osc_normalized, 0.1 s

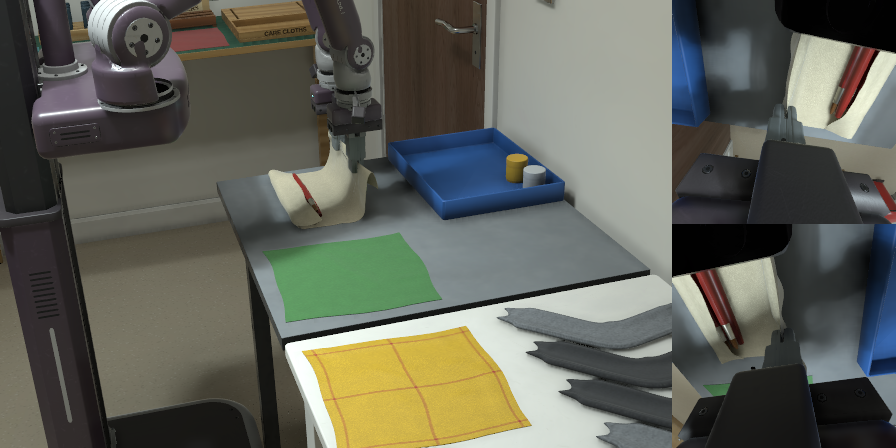R 453 -51 83, 0 1 -100, 100 1 0, 2. L 453 79 82, 1 -1 -100, -100 0 -1, 2. Base. Camera 21 -1671 766, 21 88 -43, 97 -25 -5

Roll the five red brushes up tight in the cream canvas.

[-0.038, -0.002, 0.029, 0.000, 0.000, 0.000, 0.98, -0.038, 0.001, 0.034, 0.000, 0.000, 0.000, 1.00, 0.000, 0.000, 0.000]
